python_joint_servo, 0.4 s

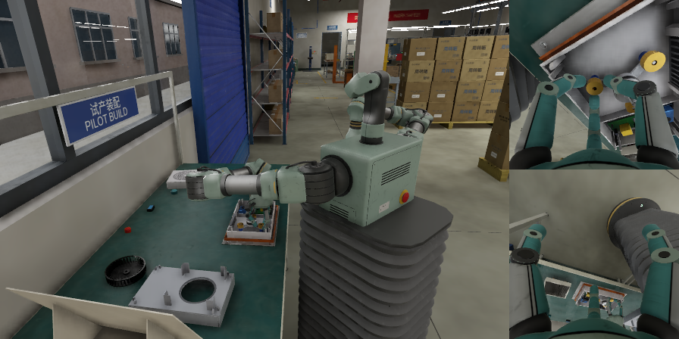R joints 101 75 -80 133 -120 128 65, 325 -344 1044, 0 1 -100, -63 78 0, 142, tips 0 -82 147, 71 41 146, -71 41 146. L joints 82 38 -96 124 -133 102 103, 392 146 863, 0 0 -100, 66 75 0, 31, tips 0 25 146, 20 -12 146, -20 -11 147. Torso joints 359. Base. Camera -508 827 1545, 75 -55 -36, -60 -80 -3
right.servo_j([1.763, 1.311, -1.397, 2.319, -2.093, 2.242, 1.131])
right.gripper.move(0.142)
right.move_thumb(0.000, -0.082, 0.147)
right.move_index(0.071, 0.041, 0.146)
right.move_middle(-0.071, 0.041, 0.146)
left.servo_j([1.424, 0.670, -1.681, 2.158, -2.328, 1.772, 1.804])
left.gripper.move(0.031)
left.move_thumb(0.000, 0.025, 0.146)
left.move_index(0.020, -0.012, 0.146)
left.move_middle(-0.020, -0.011, 0.147)
torso.move(0.359)
base.move(0.000, 0.000, 0.000)

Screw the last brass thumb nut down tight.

right.move_thumb(0.000, -0.082, 0.146)
left.servo_j([1.433, 0.672, -1.675, 2.162, -2.320, 1.779, 1.803])
left.gripper.move(0.035)
left.move_thumb(0.000, 0.025, 0.147)
left.move_index(0.022, -0.013, 0.146)
left.move_middle(-0.023, -0.013, 0.147)
